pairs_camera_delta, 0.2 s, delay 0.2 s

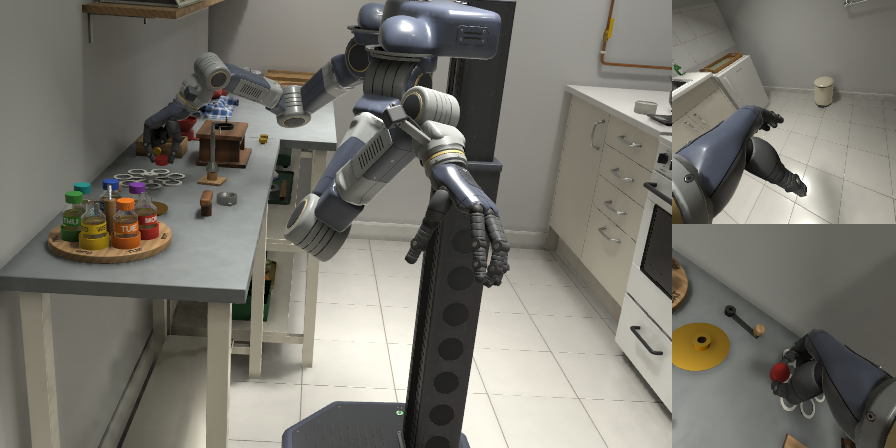R -412 -157 1710, -7 95 31, -100 -7 -1, 15, tips 15 25 124, 15 65 126, 7 45 63, -10 42 56, -22 42 51. L 146 53 953, -28 96 -3, -69 -17 70, 96, tips 15 12 123, 21 -106 124, 4 -106 125, -13 -107 122, -28 -104 102. Base. Camera 546, 7 -94 -34

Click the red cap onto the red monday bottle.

R: position x=+13 y=+13 z=-100 rotation rx=+3.6 ry=-3.4 rz=-1.0 grip=-15 thumb thumb_x=+1 thumb_y=+19 thumb_z=-5 index index_x=+3 index_y=-18 index_z=-6 middle middle_x=+0 middle_y=+0 middle_z=+0 ring ring_x=+0 ring_y=+0 ring_z=+0 little little_x=+1 little_y=-1 little_z=+1 | L: position x=+0 y=+1 z=+0 rotation rx=+0.1 ry=+0.0 rz=+0.0 | base forward=+0 left=+0 turn_left=+0.0
